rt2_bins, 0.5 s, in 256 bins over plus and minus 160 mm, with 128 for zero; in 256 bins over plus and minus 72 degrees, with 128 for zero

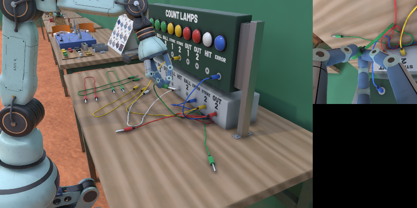R 440 -224 178, 17 -39 -90, 86 51 -6, 4, tips 0 -20 144, 1 2 144, -8 1 147. Base. Camera 113 -923 473, 35 83 -43, 91 -41 -3

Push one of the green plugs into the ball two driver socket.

0 135 209 123 128 128 185 164 128 128 128 128 128 128 128 128 128 128 128 128
